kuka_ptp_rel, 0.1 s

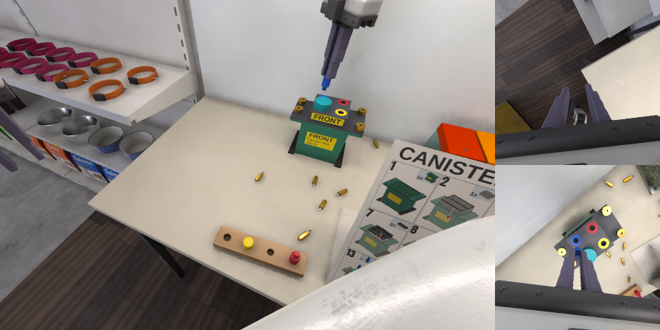R joints 119 42 -121 49 -67 95 96, 566 -441 254, 1 0 -100, -100 6 -1, 11. L joints 93 33 -77 61 85 -104 -131, 587 273 198, 0 0 -100, 36 -93 0, 34. Torso joints 393. Base. Head -23 49. Camera 142 -30 510, 61 -26 -75, -39 -92 0

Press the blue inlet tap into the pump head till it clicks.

R: PTP_REL {A1 -0.78, A2 -0.14, A3 0.03, A4 -0.82, A5 -0.03, A6 -0.45, A7 -0.62}
R: GRIP(0.0)
